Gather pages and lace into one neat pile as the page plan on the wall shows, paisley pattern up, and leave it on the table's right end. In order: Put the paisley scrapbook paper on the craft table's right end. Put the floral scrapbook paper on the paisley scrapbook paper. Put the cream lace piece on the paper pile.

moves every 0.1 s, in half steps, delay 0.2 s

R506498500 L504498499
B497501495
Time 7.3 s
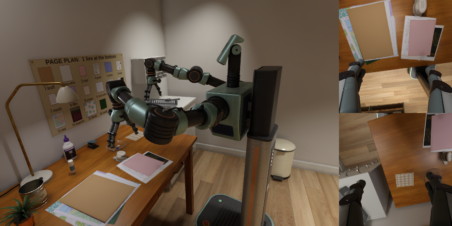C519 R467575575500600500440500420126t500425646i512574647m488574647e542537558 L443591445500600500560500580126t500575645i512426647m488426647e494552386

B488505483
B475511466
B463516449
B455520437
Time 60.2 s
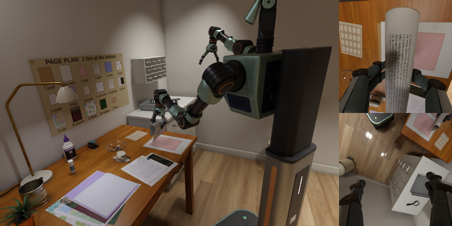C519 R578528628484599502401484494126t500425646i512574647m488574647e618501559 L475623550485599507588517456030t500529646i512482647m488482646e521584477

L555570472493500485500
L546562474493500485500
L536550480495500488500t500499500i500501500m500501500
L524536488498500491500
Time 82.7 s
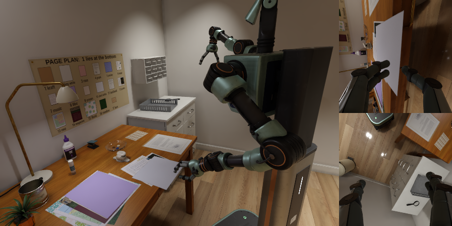C519 R579528628484599502401484494126t500425646i512574647m488574647e618501559 L506652453424552539546586476024t500522646i512480647m488480647e584574376

L488516510513502521500
L481510511513500521500t500498500
L478506511511500519500t500498500
L475504511510500518500t500498500i500502500m500502500
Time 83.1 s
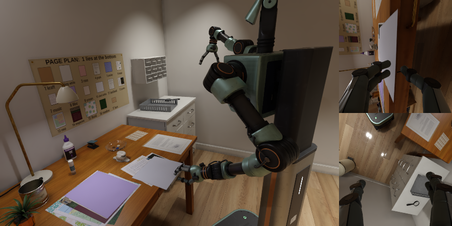C519 R579528628484599502401484494126t500425646i512574647m488574647e618501559 L504656455418537543533593482019t500519645i512483646m488482646e583580380

L477502509509500516500t500499500i500501500m500501500
L479498510505500512500t500498500i500502500m500502500
L484496509t500500501i500500501m500500501
L490496503t500501500
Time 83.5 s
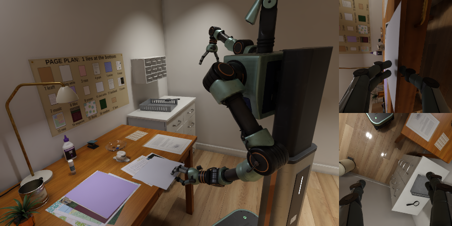C519 R579528628484599502401484494126t500425646i512574647m488574647e618501559 L499657458414523545520597489016t500517645i512484646m488484646e578586384

Lt500501500i500499500
hold
hold
L502500499
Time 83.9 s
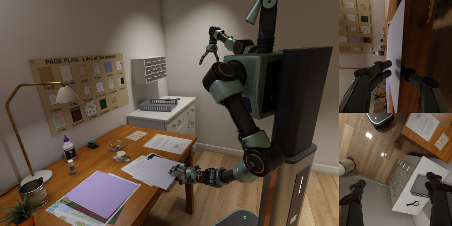C519 R579528628484599502401484494126t500425646i512574647m488574647e618501559 L497657459413521545518598490016t500517645i512484646m488484647e576587385

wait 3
L502498499t500495500i500505500m500506499
L502496499
Lt500495500m500506500
L500496500t500495500i500505500m500505500
L499494498t500495500i500505500m500505500
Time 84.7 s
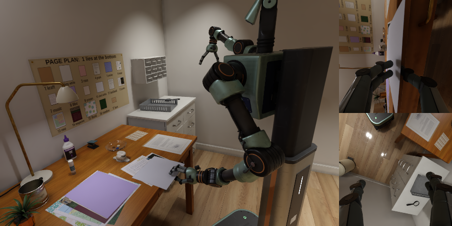C519 R579528628484599502401484494126t500425646i512574647m488574647e618501559 L497657459413521545518598490008t500513645i512488647m488488646e576587385

L500494497t500495500i500505500m500505500
L502494499t500495500i500505500m500505500
L502492499t500495500i500505500m500505500
L502488499t500494500i500506500m500506500
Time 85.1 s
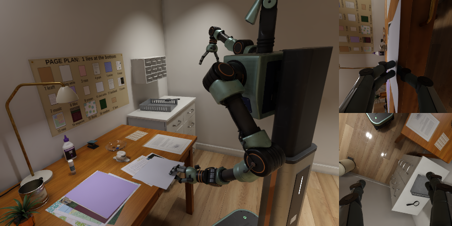C519 R579528628484599502401484494126t500425646i512574647m488574647e618501559 L497656459413521545518598490000t500508646i512492647m488493647e576587384

L499484498499500498500t500496499i500507499m500506499
L493476501496500493500t500494498i500505498m500505498
L487466503493498485500t500493497i500505497m500506497
L484460506490498479500
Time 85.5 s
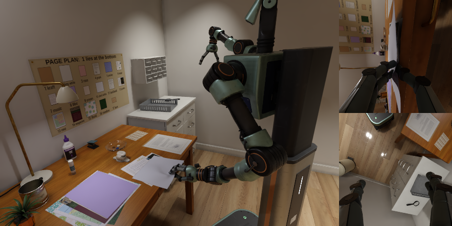C519 R579528628484599502401484494126t500425646i512574647m488574647e618501559 L497653459413522545519598489000t500507647i512494648m488495648e577586384

L484458509490500479500i500505498
L482458510490500479500
L482460510490500482500
L479458513489500481500
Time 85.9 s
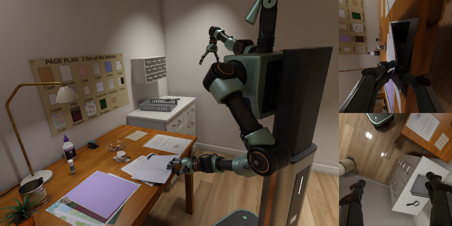C519 R579528628484599502401484494126t500425646i512574647m488574647e618501559 L493646461417536543532593483000t500507647i512494648m488495648e576582378

L476456515489500478500
L473456518488500476500
L473458518488500476500
L468452524488500476500
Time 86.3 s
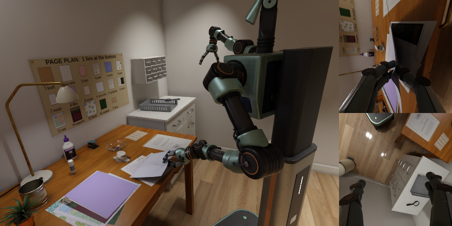C519 R579528628484599502401484494126t500425646i512574647m488574647e618501559 L489637464424551539545586476000t500507647i512494648m488495648e567581373

L463446534489500475500
L457444539489500475500
L452440546486498475500
L448434550485498476500
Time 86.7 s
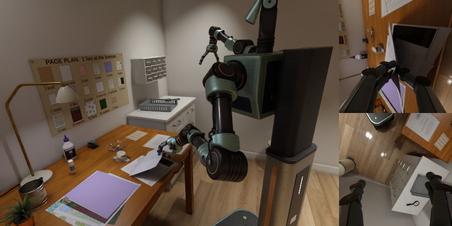C519 R579528627484599502401484494126t500425646i512574647m488574647e618501559 L482627470434566535559575469000t500507647i512494648m488495648e541581371

L449430554488498476500
L449428554489498478500
L450430553489498478500
L452436551490498479500
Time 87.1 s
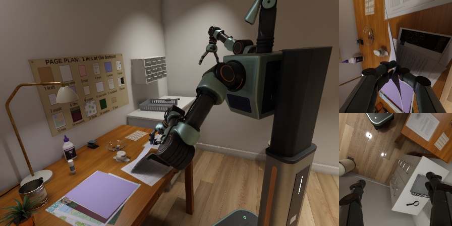C519 R578528628484599502401484494126t500425646i512574647m488574647e618501559 L471615480446579527571561464000t500507647i512495648m488496648e504574382

L458446546493500482500
L464456541494500487500
L474468528495500491500
L483478520498500494500
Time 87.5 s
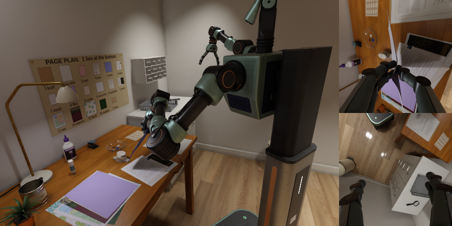C519 R578528628484599502401484494126t500425646i512574647m488574647e618501559 L462603490457588521579548461000t500507647i512495648m488495648e493577400

L494488508
L498494501
hold
hold
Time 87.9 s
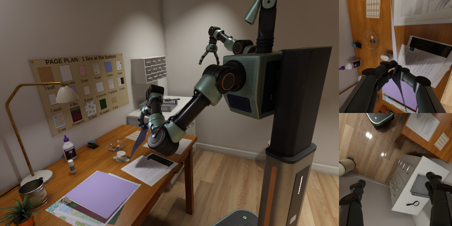C519 R578528628484599502401484494126t500425646i512574647m488574647e618501559 L458600494461590520580544460000t500507647i512495648m488495648e492581411

hold
L496496511500494497500
L488496529501486492500
L462496561503474485500
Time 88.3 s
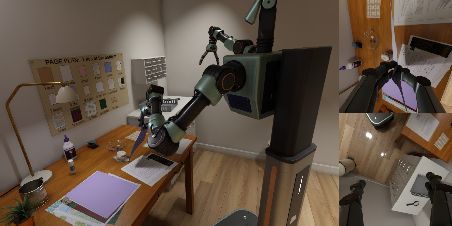C519 R578528628484599502401484494126t500425646i512574647m488574647e618501559 L458599494460590520580544460000t500507647i512495648m488495648e492581411

L442496589504464480500
L439494607506458476500
L450492614506454474500
L477492612508452475500
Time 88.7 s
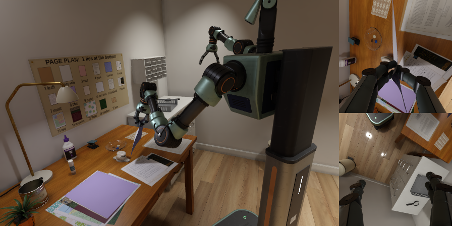C519 R578528628484599502401484494126t500425646i512574647m488574647e618501559 L449599508468594514591534478000t500507647i512495648m488496648e496587434

L506492605508452475500
L535494596508452475500
L555494590508452475500
L577498587508450475500
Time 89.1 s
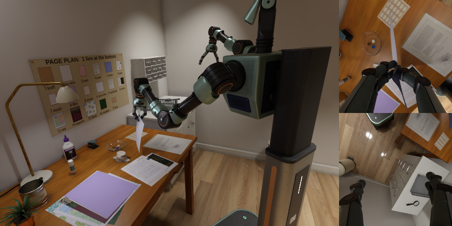C519 R578528628484599502401484494126t500425646i512574647m488574647e618501559 L446598531483598510598516512000t500507647i512495648m488496648e498578464

L591502583509450477500
L599506570509452479500
L604508561509452479500
L601506553509452479500
